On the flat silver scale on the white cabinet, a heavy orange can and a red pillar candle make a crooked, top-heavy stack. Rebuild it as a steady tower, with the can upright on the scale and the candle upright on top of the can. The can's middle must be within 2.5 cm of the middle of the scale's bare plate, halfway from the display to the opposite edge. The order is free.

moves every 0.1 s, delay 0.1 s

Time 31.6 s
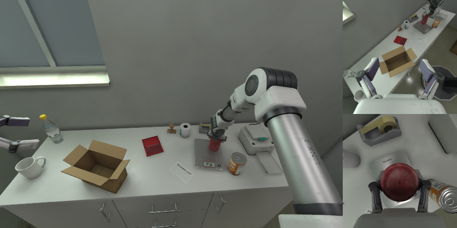C537 R562660403521588542590500456065e561546338 L398577328553558563570512430096e375510223

hold
R510498500500501500500
R521498502500503500500
R535499506500505500500
R546499509500507500500
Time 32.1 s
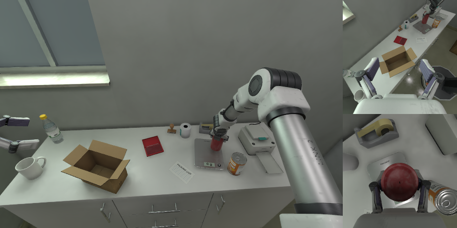C537 R569660404522588541588500453064e566547338 L398577328553557563570512430096e375510223

R552502511500508500500
R551507511501508500500
R540517508501507500500
R526526505501506500500
R511525502
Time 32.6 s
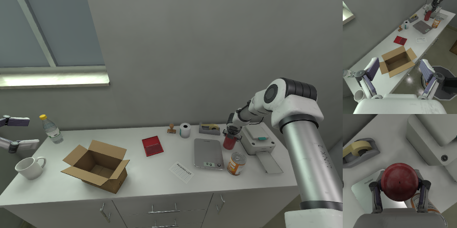C537 R590667409526589538582501443064e577557339 L397577328553558563570512430096e374510223

R502518500
R499509498
R499503497
R500501497500500500500
hold
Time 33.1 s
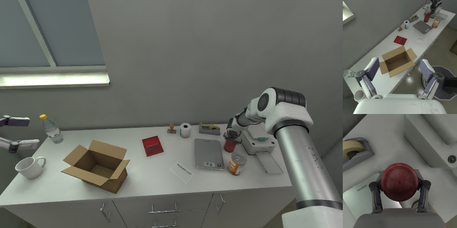C537 R591672410527588539582500442065e577562341 L398577328553557563570512430096e375510224

hold
hold
hold
R500501498500501500531
hold
hold
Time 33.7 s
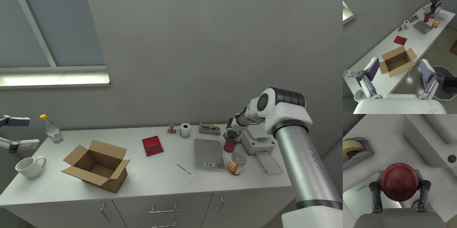C537 R591673410528588538581500441069e576562341 L397577328553558563570512430096e375510224

R501498498
hold
R500495497
R497489494
R494480490500499500500
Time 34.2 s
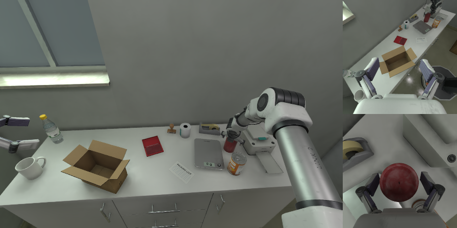C537 R591672410528588538581500441096e576562340 L397577328553558563570512430096e375510223

R490468482500498501500
R487460473499497501500
R487464460499495501500
R489476449498494501500
R494492442498493501500
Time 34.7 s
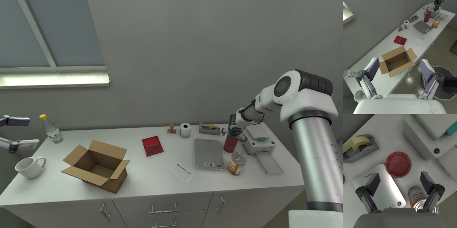C537 R586658400525589539583500445096e582545334 L398577328553558563570512430096e375510223

R496502440497494501500
R497507441497494501500
R497508445498494501500
R498506455498495501500
R498505467
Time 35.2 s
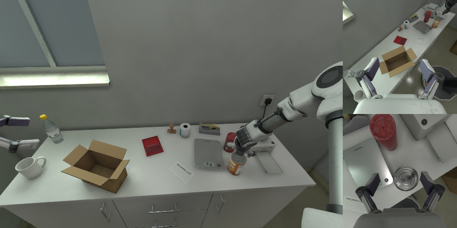C537 R584658374520590539589500454096e598539325 L397577328553558563570512430096e374510224

R499502482499499500500
hold
hold
hold
hold
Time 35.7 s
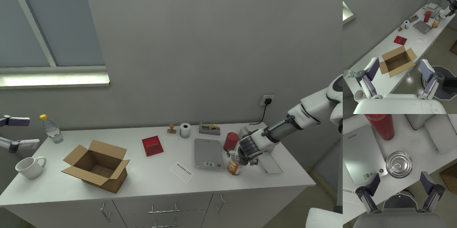C537 R583659365518591538590500457096e603540322 L397577329553558563570512430096e375510224

hold
hold
R501500499
R501500500
hold
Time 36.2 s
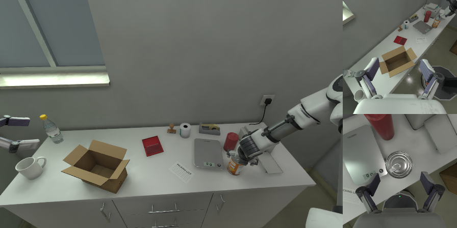C537 R583659365518591538590500456096e603541322 L397577328553558563570512430096e375510224

hold
hold
R502509503
R504519508
R506529512500499500500
R507532514
